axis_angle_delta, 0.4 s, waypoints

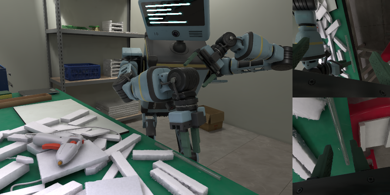R 730 -109 44, 23 13 -97, -55 84 -2, 32. L 426 1 227, 29 -71 -64, 10 69 -71, 110. Camera 1255 -323 337, -96 14 -24, 13 99 3

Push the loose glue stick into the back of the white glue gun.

right position: -0.3 -0.1 -3.3; rotation: 0.38 0.59 -0.71 0.7
left position: 0.0 0.0 0.0
